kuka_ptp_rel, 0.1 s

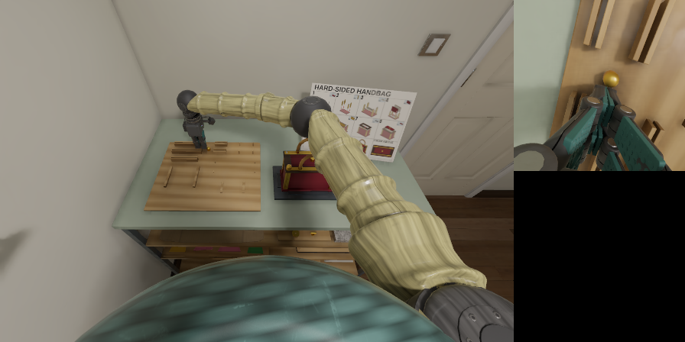R joints 83 7 83 63 87 79 -24, 878 123 36, 0 0 -100, -99 17 0, 0. Torso joints 704. Base. Head -10 51. Camera 126 -14 727, 62 -11 -78, -17 -99 0

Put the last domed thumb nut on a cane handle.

PTP_REL {A1 0.49, A2 0.67, A3 0.19, A4 1.13, A5 0.12, A6 0.33, A7 0.42}
GRIP(0.5)
